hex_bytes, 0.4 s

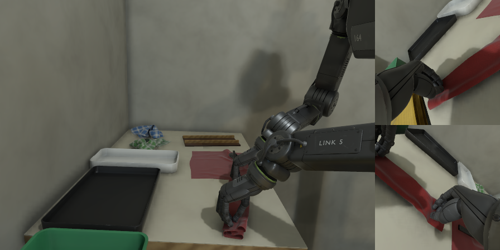R 171 353 732, 0 100 -3, -98 0 20, 6, tips 13 30 105, 18 49 105, 3 48 105, -10 49 102, -23 50 92. L 113 352 559, 0 100 3, 98 0 -20, 0, tips 13 -34 103, 17 -46 105, 3 -46 105, -10 -42 103, -23 -44 92. Base. Camera 373, 1 24 97, 100 -2 0

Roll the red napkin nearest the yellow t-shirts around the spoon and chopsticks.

800800800800800800ECC800800800800800800800800800800800800800800800800800800800800800FB9800800800800800800800800800800800800800800800800800800
